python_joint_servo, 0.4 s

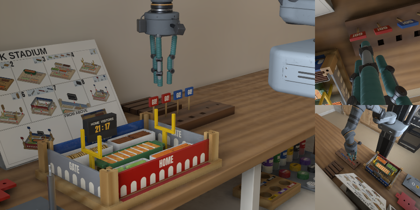R joints 22 -28 46 91 -13 49 -37, 620 -15 158, 0 -1 -100, 51 -86 1, 30. Torso joints 911. Base. Camera -331 953 456, 68 -68 -27, -71 -71 0
arm.servo_j([0.385, -0.493, 0.811, 1.590, -0.233, 0.858, -0.651])
arm.gripper.move(0.030)
torso.move(0.911)
base.move(0.000, 0.000, 0.000)

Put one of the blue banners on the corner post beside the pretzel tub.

arm.servo_j([0.456, -0.390, 0.902, 1.448, -0.249, 0.917, -0.853])
